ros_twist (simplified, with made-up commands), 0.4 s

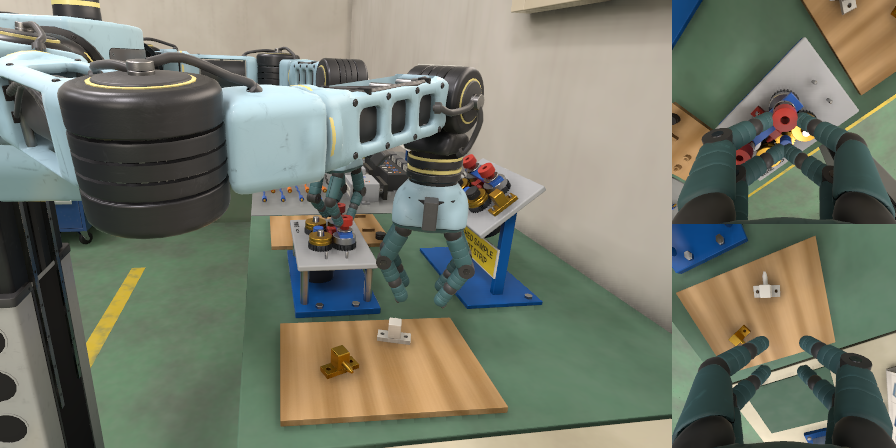R 496 -290 136, 1 1 -100, 94 -35 0, 31, tips 19 -23 131, 19 24 131, -19 23 131, -19 -23 131. L 432 -27 139, -1 0 -100, -69 -72 0, 18, tips 19 18 130, 19 -16 130, -19 -5 126, -19 5 126. Base. Camera 308 -759 392, 16 93 -34, 99 -16 3

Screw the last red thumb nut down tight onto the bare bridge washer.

right_twist: {linear: {x: 0.000, y: 0.000, z: 0.000}, angular: {x: 0.00, y: 0.00, z: 0.00}}
right_gripper: {position: 0.030}
right_thumb: {thumb_x: 0.000, thumb_y: 0.000, thumb_z: 0.000}
right_index: {index_x: 0.000, index_y: 0.000, index_z: 0.000}
right_middle: {middle_x: 0.000, middle_y: 0.000, middle_z: 0.000}
right_ring: {ring_x: 0.000, ring_y: 0.000, ring_z: 0.000}
left_twist: {linear: {x: 0.035, y: 0.007, z: -0.001}, angular: {x: 0.00, y: -0.02, z: -2.03}}
left_gripper: {position: 0.003}
left_thumb: {thumb_x: 0.000, thumb_y: 0.000, thumb_z: 0.000}
left_index: {index_x: 0.000, index_y: 0.000, index_z: 0.000}
left_middle: {middle_x: 0.000, middle_y: 0.000, middle_z: 0.000}
left_ring: {ring_x: 0.000, ring_y: 0.000, ring_z: 0.000}
cmd_vel: {linear: {x: 0.000, y: 0.000}, angular: {z: 0.000}}
